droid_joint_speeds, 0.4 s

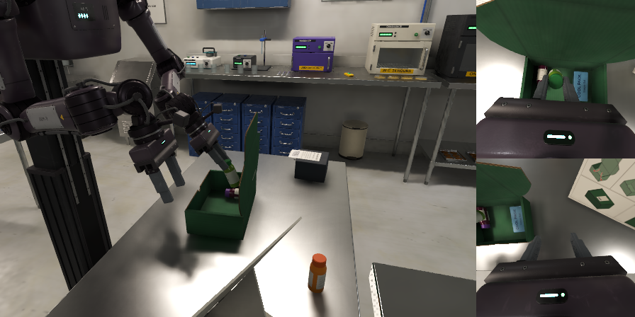R joints -8 -6 15 115 -67 -87 47, 430 -219 212, 31 2 -95, 8 -100 0, 60. L joints 18 25 -71 98 33 -68 46, 463 46 153, 60 5 -80, 8 -100 0, 28. Torso joints 940. Base. Camera 718 -722 544, -24 87 -42, 96 26 -1

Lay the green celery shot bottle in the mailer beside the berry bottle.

[0.00, 0.00, 0.00, 0.01, 0.00, 0.00, 0.00, 0.46, -0.07, -0.22, 0.16, -0.58, -0.27, 0.42, 0.16, 0.78, 0.000, 0.000, 0.000, 0.000]
